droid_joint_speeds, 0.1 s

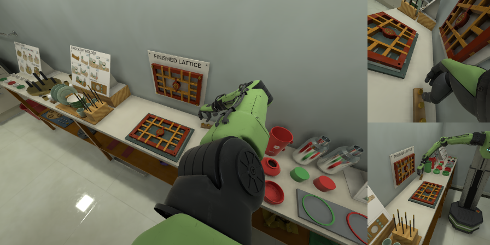R joints -52 77 54 26 92, 225 -706 78, -1 0 -100, 95 -31 -1, 27, tips 15 26 124, 24 67 125, 6 67 125, -10 40 66. Torso joints 774. Base. Head -65 48. Camera 83 -72 747, 28 -61 -74, -91 -42 0

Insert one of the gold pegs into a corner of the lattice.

[0.00, 0.00, -0.01, 0.01, 0.00, 0.72, 0.000, 0.000, 0.000, 0.000, 0.000, 0.000, 0.000, 0.000, 0.000, 0.000, 0.000, 0.000, -0.014, 0.000, 0.000, 0.00, 0.00, 0.00]
